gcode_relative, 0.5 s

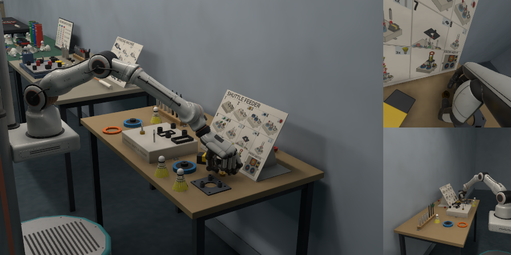R 607 -623 6, 0 0 -100, 60 -80 0, 19, tips 24 38 155, 24 96 156, 9 62 105, -14 57 94, -30 55 84. Base. Camera -449 -2086 875, 49 80 -35, 85 -53 0

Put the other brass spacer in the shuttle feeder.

G91 G1 X0.4 Y0.6 Z-7.3 A0.1 B0.1 C0.0 S9.6
M100 (thumb) 0.0 3.5 0.0
M100 (index) 0.1 -6.7 0.1
